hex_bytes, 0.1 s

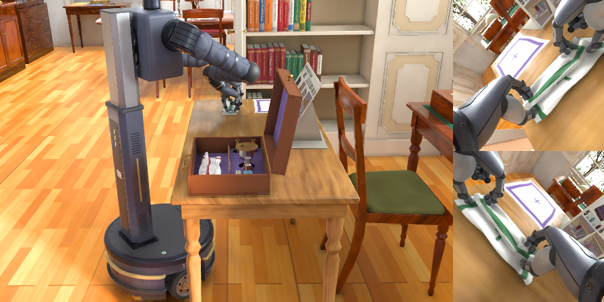R 11 726 2269, -1 100 0, 97 1 23, 27, tips 15 29 124, 23 73 125, 6 67 125, -10 41 63, -21 39 57. L 23 726 2444, 0 100 0, -94 0 34, 26, tips 15 -28 124, 24 -69 125, 6 -69 125, -9 -41 63, -22 -40 57. Base. Camera 742, -1 39 92, 100 2 0

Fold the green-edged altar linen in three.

8017FD7F1800800800B8F8008008008008008008008008008008008008008008008038007E4800800800BB0800800800800800800800800800800800800800800800800800800
